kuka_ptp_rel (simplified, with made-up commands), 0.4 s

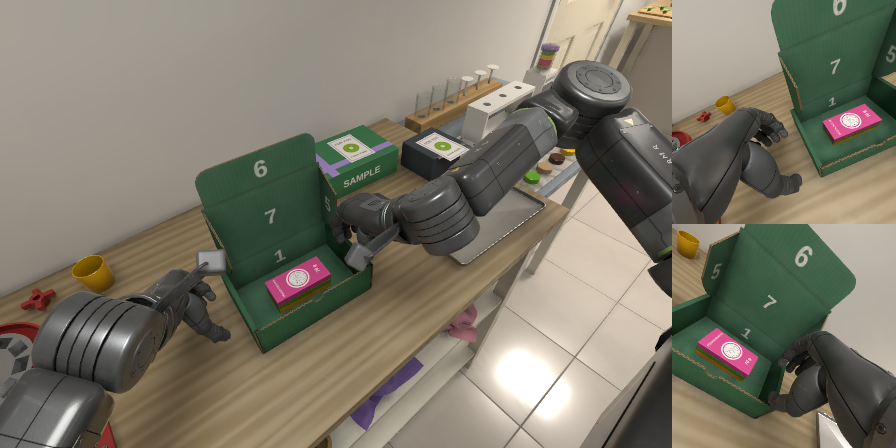R joints 113 27 -96 122 55 -90 100, 474 -43 136, 22 -1 -98, 97 -5 22, 37, tips 15 19 125, 21 72 125, 4 72 126, -13 73 122, -27 76 109. L joints 108 63 -91 114 83 -58 56, 503 198 139, -3 -34 -94, -100 9 0, 57, tips 15 -11 124, 21 -83 125, 4 -83 125, -12 -83 121, -27 -83 111. Torso joints 230. Base. Camera 167 219 585, 57 -43 -70, -63 -77 -4

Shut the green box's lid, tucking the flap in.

R: PTP_REL {A1 1.76, A2 20.41, A3 -4.07, A4 11.89, A5 -9.29, A6 7.37, A7 -6.81}
R: GRIP(24.2)
R: SET_thumb({thumb_x 0.1, thumb_y 3.9, thumb_z -0.9})
R: SET_index({index_x 0.0, index_y -0.3, index_z -1.0})
R: SET_middle({middle_x 0.0, middle_y -0.6, middle_z -1.0})
R: SET_ring({ring_x 0.0, ring_y -1.8, ring_z 0.0})
R: SET_little({little_x -0.1, little_y -5.3, little_z 0.2})
L: PTP_REL {A1 4.52, A2 -5.70, A3 0.65, A4 10.05, A5 -18.30, A6 -4.98, A7 15.24}
L: GRIP(55.8)
L: SET_thumb({thumb_x 0.0, thumb_y 2.1, thumb_z 1.0})
L: SET_index({index_x 0.0, index_y 0.7, index_z 0.0})
L: SET_middle({middle_x 0.0, middle_y 2.1, middle_z 0.0})
L: SET_little({little_x 0.5, little_y -0.7, little_z 0.0})
SET_torso({t1 -1.7})
